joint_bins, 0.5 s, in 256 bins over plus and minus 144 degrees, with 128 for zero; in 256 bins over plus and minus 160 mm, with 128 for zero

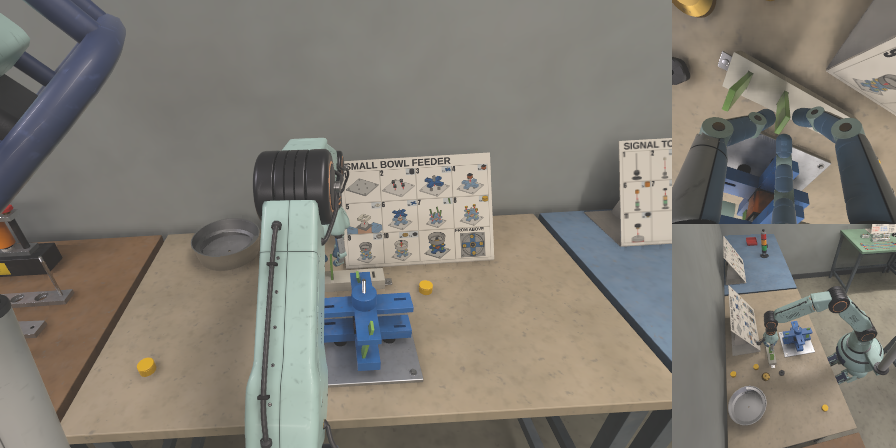R joints 6 28 77 1 63 84, 556 -55 99, 1 0 -100, 0 -100 0, 22, tips 0 -19 147, 16 9 147, -17 10 147. Torso joints 160. Base. Camera -250 -73 718, 84 0 -54, -3 -100 -5

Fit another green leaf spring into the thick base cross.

128 128 128 128 128 128 9 128 134 128 123 126 128 133 125 128 128 128 128 128
